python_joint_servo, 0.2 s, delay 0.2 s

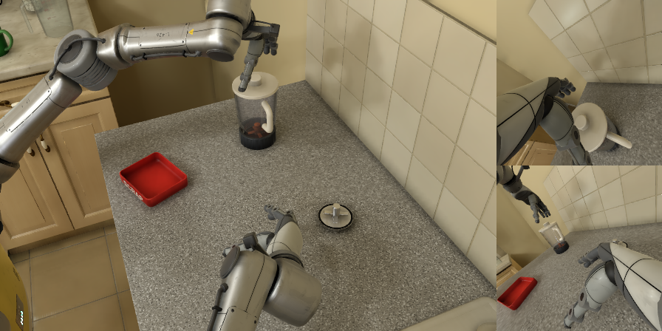R joints 79 82 -56 109 139 -44 34, 595 -170 65, -35 79 -51, 92 39 -2, 104, tips 9 -10 133, 26 112 135, 7 113 135, -11 44 72. L joints 122 34 -88 55 84 -104 84, 761 139 199, -1 3 -100, -70 -72 -1, 104, tips 6 30 124, 25 -131 123, 7 -131 123, -11 -131 119. Torso joints 449. Base. Camera 380 -735 768, 27 70 -67, 91 -40 -5
right.servo_j([1.371, 1.435, -0.984, 1.899, 2.432, -0.767, 0.595])
right.gripper.move(0.104)
right.move_thumb(0.009, -0.010, 0.133)
right.move_index(0.026, 0.112, 0.135)
right.move_middle(0.007, 0.113, 0.135)
right.move_ring(-0.011, 0.044, 0.072)
left.servo_j([2.124, 0.588, -1.532, 0.957, 1.463, -1.817, 1.461])
left.gripper.move(0.104)
left.move_thumb(0.006, 0.030, 0.124)
left.move_index(0.025, -0.131, 0.123)
left.move_middle(0.007, -0.131, 0.123)
left.move_ring(-0.011, -0.131, 0.119)
torso.move(0.449)
base.move(0.000, 0.000, 0.000)

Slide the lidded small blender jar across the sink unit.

right.servo_j([1.269, 1.398, -0.947, 1.945, 2.499, -0.671, 0.524])
left.servo_j([2.124, 0.590, -1.532, 0.962, 1.461, -1.816, 1.462])
left.move_thumb(0.007, 0.030, 0.124)
left.move_ring(-0.011, -0.132, 0.120)
